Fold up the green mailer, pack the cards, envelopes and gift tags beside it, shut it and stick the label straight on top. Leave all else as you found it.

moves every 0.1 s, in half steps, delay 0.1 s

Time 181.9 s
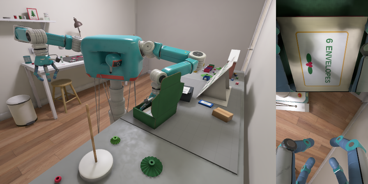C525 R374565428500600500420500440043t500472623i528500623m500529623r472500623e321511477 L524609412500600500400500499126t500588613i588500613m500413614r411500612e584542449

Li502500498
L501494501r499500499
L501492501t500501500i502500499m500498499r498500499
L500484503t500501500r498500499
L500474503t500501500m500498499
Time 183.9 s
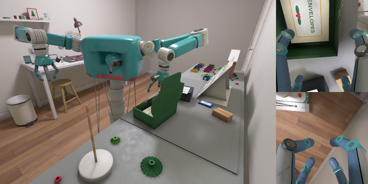C525 R374565428500600500420500440043t500472623i528500623m500529623r472500623e321511477 L535583434496599511400495502116t500568623i565500623m500439623r435500624e589503472

L576494563506500508500t500493500i496500500m500504500r504500500
L583494558502500507500t500494500i499500500m500502500r501500500
L587496554497500503500t500491502i484500501m500518500r516500501
L590496545494500500500t500500499i497500500m500501500r502500500
L594498535493502496500t500497500i499500500m500501500r501500500
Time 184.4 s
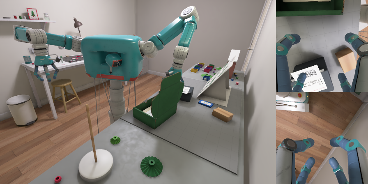C525 R374565428500600500420500440043t500472623i528500623m500529623r472500623e321511477 L557582449490599511401490501095t500559624i552500624m500450623r449500624e578481495

L598500526493502493500t500499499i506500499m500492500r494500499
L599500510491500492500
L598500494493500490500
L579500482498502490500
R500498500 L562500474503502491500r499500500
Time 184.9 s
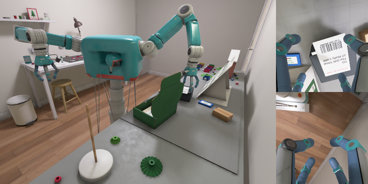C525 R374565428500600500420500440043t500472623i528500623m500529623r472500623e321511477 L582583450497600505400497502102t500558623i557500623m500443624r443500623e576480500

L563500464503500491500
L574502458503500491500
L579516456504500493500
L572532458504500493500
L556540465503500491500
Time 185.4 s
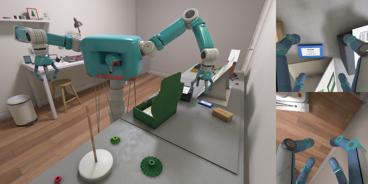C525 R374565428500600500420500440043t500472623i528500623m500529623r472500623e321511477 L601587439503600508400503502102t500557623i558500623m500442624r442500623e584488489

L539536477503500491500
L521520490
hold
L500498500
hold
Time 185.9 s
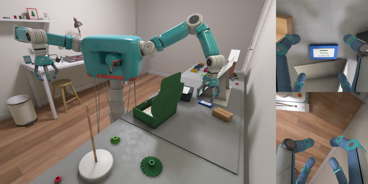C525 R374565428500600500420500440043t500472623i528500623m500529623r472500623e321511477 L606592435507599510400507502102t500557623i558500623m500442624r442500623e586493484

L500500500500496500500t500497500i497500500m500503500r503500500
L500508503497474497500t500494501i491500501m500508501r509500501
L500518506494448497500t500498500i498500500m500502500r503500500
L500528508491436497500t500494500i490500500m500509500r509500500
L503534511491434497500t500487499i480500499m500519499r519500499
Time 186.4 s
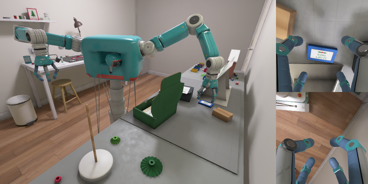C525 R374565428500600500420500440043t500472623i528500623m500529623r472500623e321511477 L606596436506599508405508470093t500553624i552500623m500447624r448500624e587494483

L509532517493434499500t500501500i502500500m500498500r497500500
L516528521493438499500i508500500
L517522520494456497500t500509500
L513516515497478500500m500494499r494500499
L507508510500492500500
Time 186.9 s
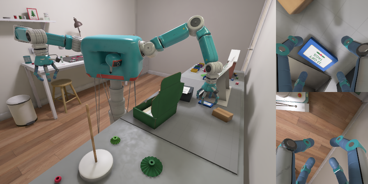C525 R374565428500600500420500440043t500472623i528500623m500529623r472500623e321511477 L609604440504600506428507431095t500554624i554500623m500446624r446500624e587496481

hold
hold
hold
L504506504499500501500
L510516507496498501500
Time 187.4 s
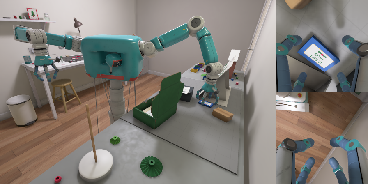C525 R374565428500600500420500440043t500472623i528500623m500529623r472500623e321511477 L610605441504600506428507430096t500555623i555500623m500445623r445500623e588496481

L510520507
L504518504499500501500
L500510503
hold
hold
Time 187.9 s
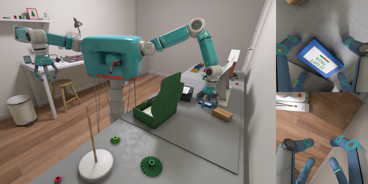C525 R374565428500600500420500440043t500472623i528500623m500529623r472500623e321511477 L611609442503600504429505430096t500555623i555500623m500445623r445500623e589499480

Lt500494500i496500500m500504500r504500500
Lr505500500
Li495500500m500505500r505500500
Lt500501500i498500500m500502500r502500500
Lt500497500i493500500m500507500r507500500
Lt500503500i499500500m500501500r501500500
Lt500497500i492500500m500508500r508500500
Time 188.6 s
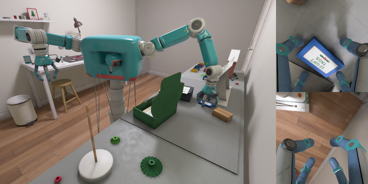C525 R374565428500600500420500440043t500472623i528500623m500529623r472500623e321511477 L611609442503600504429505430084t500549624i548500623m500452623r452500623e589499480

Lt500500499i501500500m500499500r499500500
Lt500497500i496500500m500504500r503500500
L500500500t500496500i501500500r499500500
Lt500496500
Li495500500m500504500r505500500
Lt500495499i489500499m500509499r512500499
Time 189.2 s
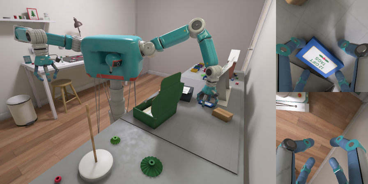C525 R374565428500600500420500440043t500472623i528500623m500529623r472500623e321511477 L611609442503600504429505430075t500545623i547500623m500456623r453500623e589499480

Lt500491499i483500498m500515498r518500498
Lt500495500i488500499m500508499r512500499
Lt500496500i486500498m500507499r515500498
Lt500498500i485500498m500505499r516500498
Li484500498
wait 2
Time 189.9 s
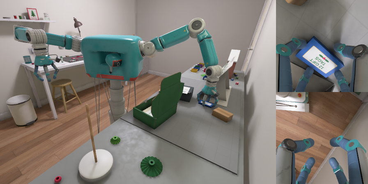C525 R374565428500600500420500440043t500472623i528500623m500529623r472500623e321511477 L611609442503600504429505430056t500537622i545500623m500467622r455500623e589499480

hold
hold
hold
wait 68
L499488499
L496476496
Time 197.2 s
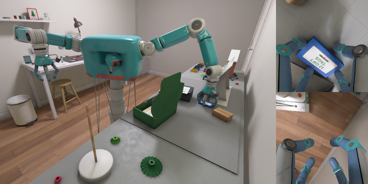C525 R374565428500600500420500440043t500472623i528500623m500529623r472500623e321511477 L611608442503600504429505430055t500537622i545500623m500469622r455500623e589498480

L491466489t500502500i488500498m500499500r513500498
L488466483
L491476486
Lt500490499i485500498m500510498r515500498
Lt500498501i499500502m500501502r500500502
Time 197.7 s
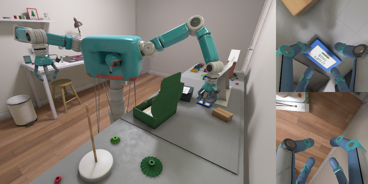C525 R374565428500600500420500440043t500472623i528500623m500529623r472500623e321511477 L609602439503600504429505430054t500537622i532500621m500469622r469500621e587495481

Lt500496501i498500502m500502502r502500502
Lt500497501i499500502m500501502r501500502
Li496500500m500504500
Lt500495500i495500500m500505500r505500500
Lt500495500i495500500m500505500r505500500
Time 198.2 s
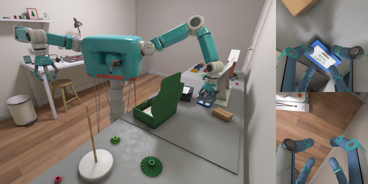C525 R374565428500600500420500440043t500472623i528500623m500529623r472500623e321511477 L609602439503600504429505430042t500530623i527500623m500474623r473500623e587495481

Lt500495500i495500500m500505500r505500500
Lt500495500i495500500m500505500r505500500
Lt500495500i495500500m500505500r505500500
Lt500495500i495500500m500505500r505500500
Lt500495500i495500500m500505500r505500500
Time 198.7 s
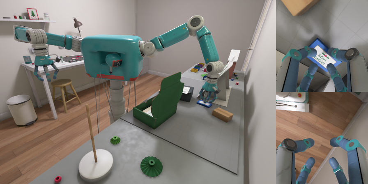C525 R374565428500600500420500440043t500472623i528500623m500529623r472500623e321511477 L609602439503600504429505430028t500522623i521500623m500481623r480500623e587495481

Lt500495500i495500500m500505500r505500500
Lt500495500i495500500m500505500r505500500
Lt500495500i495500500m500506500r505500500
Lt500495500i495500500m500506500r506500500
Lt500495500i494500500m500506500r506500500
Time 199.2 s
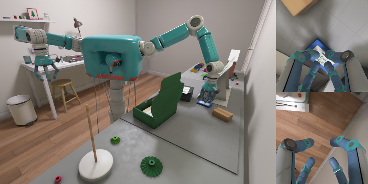C525 R374565428500600500420500440043t500472623i528500623m500529623r472500623e321511477 L609602439503600504429505430014t500515623i514500623m500488624r486500624e587495481

Lt500495500i494500500m500506500r506500500
Lt500495500i494500500m500506500r506500500
Lt500495500i494500500m500506500r506500500
Lt500495500i494500499m500505499r506500499
Lt500505500i505500499m500493499r494500499
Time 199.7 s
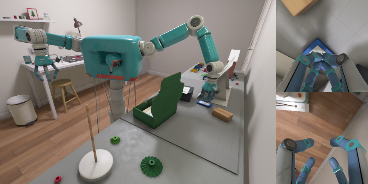C525 R374565428500600500420500440043t500472623i528500623m500529623r472500623e321511477 L609602439503600504429505430002t500509624i508500625m500493625r492500625e587495481

Lt500514499i514500498m500485498r486500498
Lt500521499i522500499m500477499r477500499
Lt500526500i528500500m500472500r472500500
Lt500528500i530500500m500470500r470500500
Lt500527500i529500500m500471500r471500500
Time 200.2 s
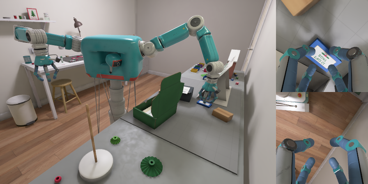C525 R374565428500600500420500440043t500472623i528500623m500529623r472500623e321511477 L609602439503600504429505430057t500536624i534500624m500466624r466500624e587495481

Lm500479499
Lr488500499
hold
hold
L500500503
L497504506499500501500
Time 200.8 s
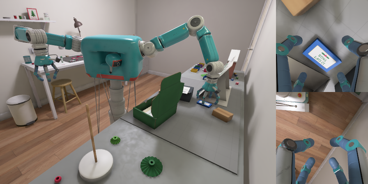C525 R374565428500600500420500440043t500472623i528500623m500529623r472500623e321511477 L609602439503600504429505430095t500554623i554500623m500445623r446500623e587495481

L494506509497500503500
L494508511496502501500
L496506510
L496502507
hold
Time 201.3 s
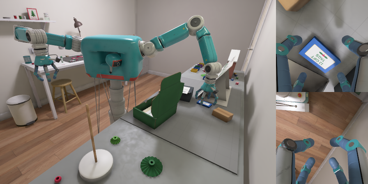C525 R374565428500600500420500440043t500472623i528500623m500529623r472500623e321511477 L608604441502600502428503430096t500554623i554500623m500445623r445500623e587495482

L500498500
hold
L501502501
L503510503499500501500
L504518504
L503520503
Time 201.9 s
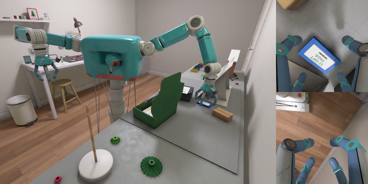C525 R374565428500600500420500440043t500472623i528500623m500529623r472500623e321511477 L608606441502600502428502430096t500554623i554500623m500445623r445500623e588497481

L503516503t500495500i496500500m500505500r505500500
L503508503i495500500m500506500r506500500
L503502503t500499500i499500500m500501500r501500500
Lt500500499i498500500m500503500r503500500
L500500503t500495500i491500500m500509500r509500500
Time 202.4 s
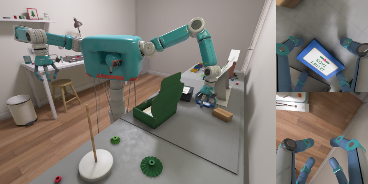C525 R374565428500600500420500440043t500472623i528500623m500529623r472500623e321511477 L609609441502600501428502430089t500551623i551500623m500449623r449500623e589498480

Lt500497500i497500500m500503500r503500500
Lt500491500i495500500m500505500r505500500
Lt500498500i501500500m500504500r500500501
Lt500498500r501500500
Lt500499500i498500500m500502500r502500500
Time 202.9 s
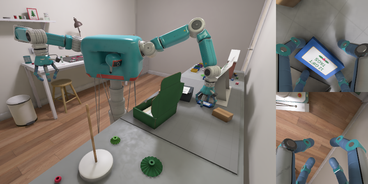C525 R374565428500600500420500440043t500472623i528500623m500529623r472500623e321511477 L608610442501600502428502430075t500545623i547500623m500456623r453500623e589498480

Lt500495499i492500499m500506499r508500499
Lt500490499i485500498m500512498r515500498
Lt500488498i481500497m500516497r519500497
Lt500501501i497500500m500497501r503500500
Lt500505501i495500500r504500500
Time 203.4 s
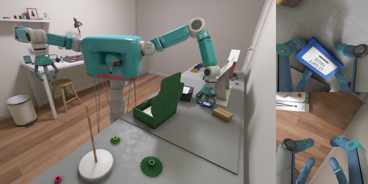C525 R374565428500600500420500440043t500472623i528500623m500529623r472500623e321511477 L608610442501600502428502430055t500535622i546500623m500466622r455500623e589498480

Lm500491501
Li493500500m500495500r506500500
Li492500500m500498500
L500496500i491500500r507500500
L501492493i491500500m500501500r508500500
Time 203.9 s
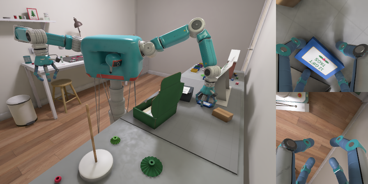C525 R374565428500600500420500440043t500472623i528500623m500529623r472500623e321511477 L608610442501600502428502430070t500541623i546500623m500457623r454500623e589498480

L500486483i491500500r509500500
L497470475i490500499r510500499
L494454469r511500499
L495460476i489500499r512500499
L498480490i488500499
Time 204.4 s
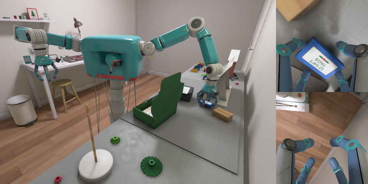C525 R374565428500600500420500440043t500472623i528500623m500529623r472500623e321511477 L608603436502600501428502430070t500541623i545500624m500458623r454500623e588496481

Li488500498r513500498
Li487500498r514500498
hold
L499484501500508500500i486500498r515500498e500498511
L500466500503518500500i485500498
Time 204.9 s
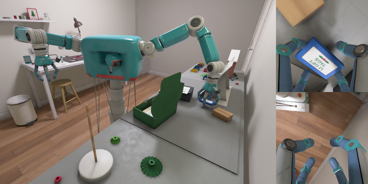C525 R374565428500600500420500440043t500472623i528500623m500529623r472500623e321511477 L608601435502600502427502432070t500541623i545500623m500458623r455500623e588496482

L493446504504532499500r516500498
L479430510504546499500i484500497
L459428522504558501500r517500497
L445438533504564504500i483500497r518500497
L433460541504566507500i483500497
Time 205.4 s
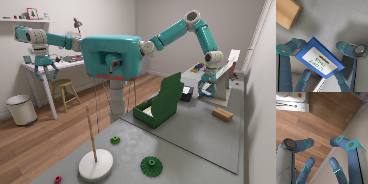C525 R374565428500600500420500440043t500472623i528500623m500529623r472500623e321511477 L600585439503600504404504471070t500541623i545500623m500458623r455500623e582486491

L424480546502564510500i482500497r519500497
L419492546500564511500
L416496544499566510500i481500497r520500497
L413498535500564511500
L410500524503558514500i480500496r521500496
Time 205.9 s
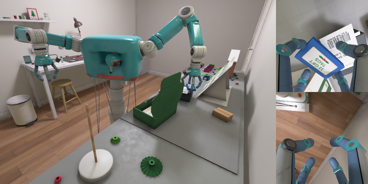C525 R374565428500600500420500440043t500472623i528500623m500529623r472500623e321511477 L578582451496600505405495531070t500541623i545500623m500458623r455500623e577481502

L407498504506552514500i479500496
L404496487506546511500r522500496
L403496473506536508500i478500496r523500496
L408498463506528506500
L414500453503520503500r524500495
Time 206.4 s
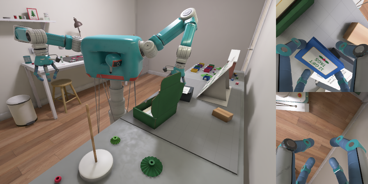C525 R374565428500600500420500440043t500472623i528500623m500529623r472500623e321511477 L552582447491599513425485564070t500541623i545500623m500458623r455500623e583487493

L419500446501512499500i477500495
L423500442497506494500i476500495
L428502439490502493500r525500495
L437506436487500493500i475500495r525500494
L445508436489498495500r526500494
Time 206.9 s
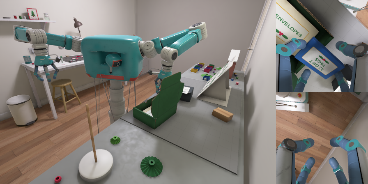C525 R374565428500600500420500440043t500472623i528500623m500529623r472500623e321511477 L533583431497600509429492569070t500541623i545500623m500458623r455500623e590509468

L454514436490498496500i474500494e489578420
L462518438490500496500r527500494
L470522445491502497500i473500494
L475526454493500499500
L485520472i472500494r528500493
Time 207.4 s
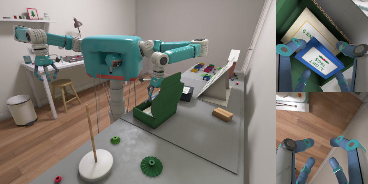C525 R374565428500600500420500440043t500472623i528500623m500529623r472500623e321511477 L523589415500600501428499569070t500541623i545500623m500458623r456500623e585526450

L496508490
L500498500i471500493r529500493
hold
hold
Li470500493r530500492
L501502501
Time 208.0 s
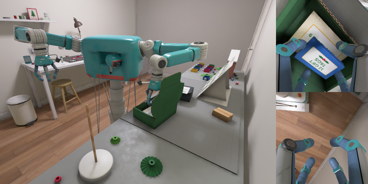C525 R374565427500600500420500440043t500472623i528500623m500529623r472500623e321511477 L522590413500600500428500569070t500541623i545500623m500458623r456500623e585528449

L506518497i469500492r531500492
L507536493
L506550494
L504550499i468500491r532500491
L503536500
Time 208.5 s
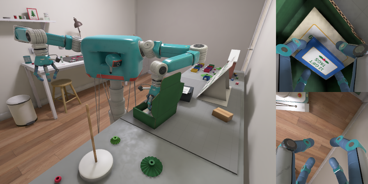C525 R374565427500600500420500440043t500472623i528500623m500529623r472500623e321511477 L524600412500600500428499569070t500541623i544500623m500458623r456500623e585533449

L501520501i467500491r533500491
hold
L499500501
Li466500490r534500490
hold
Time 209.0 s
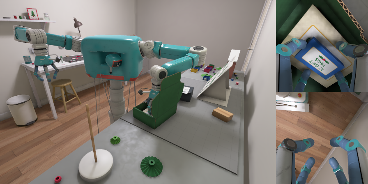C525 R374565428500600500420500440043t500472623i528500623m500529623r472500623e321511477 L524604412500600500428500569070t500541623i544500623m500458623r456500623e584535448

Lr535500490
L501496501t500507500i471500493m500494500r529500493
Lt500510500i474500495m500491500r526500494
Li476500495r524500495
L500496500i477500496r523500496
Li478500496r522500496
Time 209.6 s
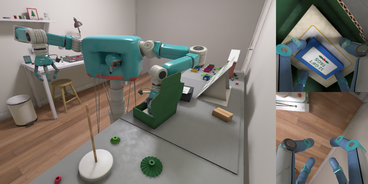C525 R374565428500600500420500440043t500472623i528500623m500529623r472500623e321511477 L524603412500600500428500569086t500550623i545500623m500451623r456500623e584534448

Li479500496r521500496
Li480500497r520500497
Li481500497r518500497
Li483500497r517500497
Li484500498r516500498
Li485500498r515500498
Li486500498r514500498
Li487500498r513500498
Li488500499r512500499
Li489500499r510500499
Li491500499r509500499
Li492500499r508500499
Li493500499r507500499
Li494500499r506500499
Li495500499r505500499
Li496500500r504500500
Li497500500r503500500
Li498500500r502500500
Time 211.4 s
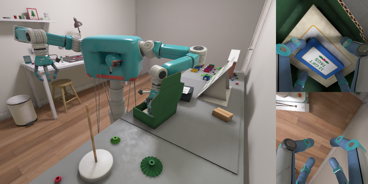C525 R374565428500600500420500440043t500472623i528500623m500529623r472500623e321511477 L524603412500600500428500569088t500551623i546500623m500449623r454500623e584534448

Li499500500r502500500
Lr501500500
Li500500501r500500501
Li501500500r499500500
Li502500500r498500500
Li503500500r497500500
Li503500500r497500500
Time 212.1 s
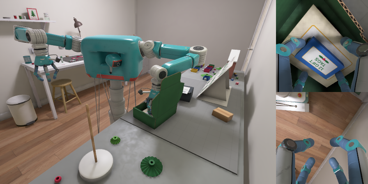C525 R374565428500600500420500440043t500472623i528500623m500529623r472500623e321511477 L524603412500600500428500569088t500551623i548500623m500449623r452500623e584534448

Li503500500r497500500
L500494503
L500486503
L500472500
L500468500
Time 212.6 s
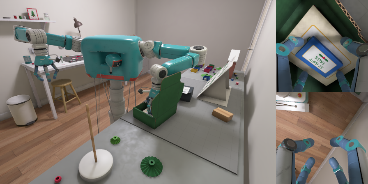C525 R374565428500600500420500440043t500472623i528500623m500529623r472500623e321511477 L524601412499600500428500569088t500551623i551500623m500449623r449500623e585533449

L501480501
L500492503
hold
hold
L499470501t500494500i494500500m500506500r506500500
L497442503t500488500i488500500m500512500r512500500
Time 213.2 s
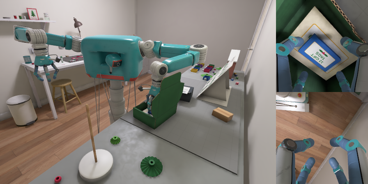C525 R374565428500600500420500440043t500472623i528500623m500529623r472500623e321511477 L524598412500600500428499569088t500551623i551500623m500449623r449500623e585531449

L490434504t500488500m500512500
L479438505t500490500i488500500m500512500r512500500
L456436502t500488500i488500500m500512500r512500500
L434434502t500494500i494500500m500505500r506500500
L418440501t500489497i485500496m500514496r515500496
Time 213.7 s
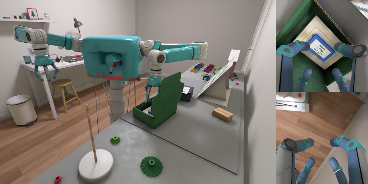C525 R374565428500600500420500440043t500472623i528500623m500529623r472500623e321511477 L517581412500600500428500569055t500534623i535500623m500465623r465500623e580528443

L411448497t500497500i497500500m500503500r503500500e431510425
L408452497t500492498i489500497m500511497r511500497e421500426
L409456498t500482493i476500489m500524490r524500489
L422462500499500499500t500496499i494500499m500506499r506500499
L442472499t500505502i507500503m500493503r493500503e443474464
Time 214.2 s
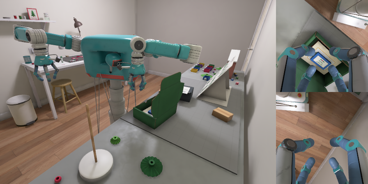C525 R374565427500600500420500440043t500472623i528500623m500529623r472500623e321511477 L493568412500600500428500569022t500519619i516500618m500483618r484500618e561529425

L467482499e471474483
L490490502e493490496
L500496503i504500501m500496501e504498501
hold
hold
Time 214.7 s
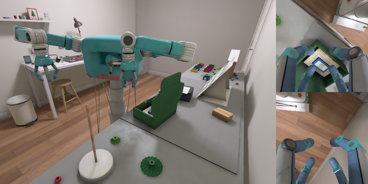C525 R374565428500600500420500440043t500472623i528500623m500529623r472500623e321511477 L487565411501600500428501569043t500528623i528500623m500472623r472500623e557525422

B500500501
B498500508
B495500521
B492500537
R503496503 L504496504 B490501550
